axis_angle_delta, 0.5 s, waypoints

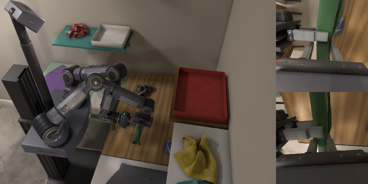R 505 17 901, -24 1 -97, 97 -6 -24, 23. L 501 51 902, 98 -6 -21, -21 2 -98, 46. Base. Camera 681 -927 2154, -13 70 -70, 99 16 -2

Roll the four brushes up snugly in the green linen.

right position: 0.0 0.0 0.0; rotation: 0.67 -0.45 0.58 0.2; gripper: 2.1
left position: -3.1 2.5 0.7; rotation: -0.95 -0.02 0.31 0.1; gripper: 4.9
base: 0.0 0.0 0.0
